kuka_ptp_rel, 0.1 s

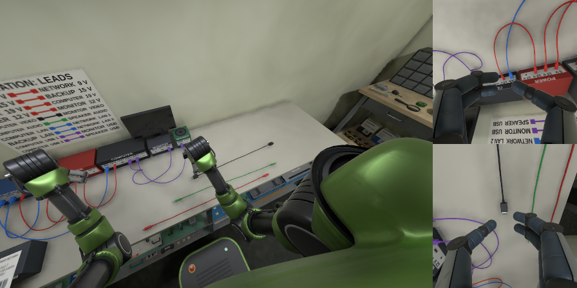R joints -19 8 125 -8 -94 -166, 498 -87 960, -1 5 -100, -100 -4 1, 29, tips 0 -23 145, 12 22 146, -12 23 147. L joints 16 24 118 -21 -102 -135, 585 380 1047, 28 -11 -95, 39 92 0, 19, tips 0 19 129, 12 -17 130, -12 -18 131. Torso joints 600. Base. Head -24 50. Camera 104 -31 1601, 58 -26 -77, -41 -91 0

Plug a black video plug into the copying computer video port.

R: PTP_REL {A1 0.07, A2 -0.49, A3 -0.45, A4 0.07, A5 0.94, A6 0.10}
R: GRIP(28.9)
L: PTP_REL {A1 -0.05, A2 0.00, A3 0.05, A4 -0.05, A5 -0.04, A6 0.00}
L: GRIP(19.3)
